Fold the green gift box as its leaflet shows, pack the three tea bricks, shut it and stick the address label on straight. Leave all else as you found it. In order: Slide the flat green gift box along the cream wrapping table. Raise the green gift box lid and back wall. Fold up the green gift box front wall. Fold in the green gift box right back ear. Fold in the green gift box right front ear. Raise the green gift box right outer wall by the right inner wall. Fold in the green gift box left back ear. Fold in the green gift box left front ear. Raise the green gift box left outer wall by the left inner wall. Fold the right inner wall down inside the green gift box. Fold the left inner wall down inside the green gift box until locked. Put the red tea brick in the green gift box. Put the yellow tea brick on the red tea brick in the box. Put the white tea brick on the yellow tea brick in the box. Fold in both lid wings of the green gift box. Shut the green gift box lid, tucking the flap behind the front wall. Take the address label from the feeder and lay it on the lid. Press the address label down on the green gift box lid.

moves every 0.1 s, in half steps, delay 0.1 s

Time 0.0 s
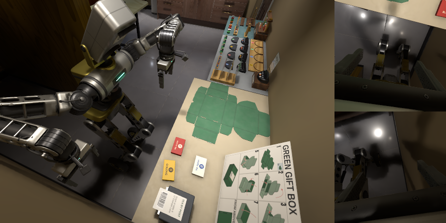C551 R423650299500600500461500408110e354590319 L501630405500600500461500408110e513588475

hold
Re503486508
Re510464521
Re517450529
Re520446530
Re520454528
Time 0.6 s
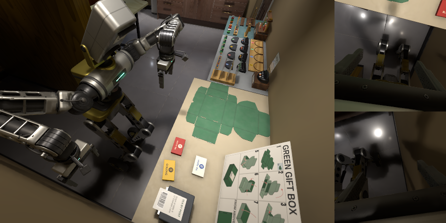C551 R423650299500600500461500408110e357580324 L501630405500600500461500408110e513588475

hold
hold
hold
R500498500 L500498500
R500490500e502488501 L500490500e500490500
R500476500e502472501 L500476500e500476500
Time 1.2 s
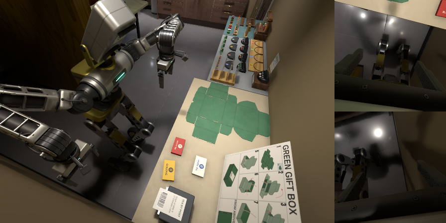C551 R423650299500600500461500408110e359576326 L501629406500600500462500408110e513587475

R500464500e502460501 L500462500e500462500
R500452500e499458502 L500452500e498456499
R500448500e498458504 L500450500e498456499
R500456500e499460502 L500456500e500458500
R500460500e500460500 L500458500e500460500
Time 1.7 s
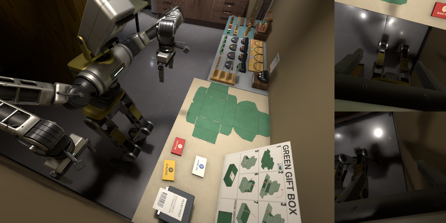C551 R423638299500600500461500408110e359565327 L501618405500600500461500408110e513576475

R500462500e500460500 L500462500e500460500
R500460500e500460500 L500462500e500460500
R500460500e500460500 L500460500e500460500
R500460500e500460500 L500460500e500460500
R500468500e501462498 L500466500e502462501
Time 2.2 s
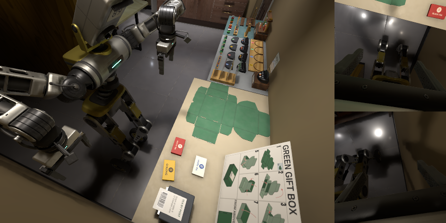C551 R423627299500600500461500408110e359554327 L501607405500600500461500408110e513565475

R500480500e502468496 L500480500e504472502
R500494500
hold
L500500500
hold
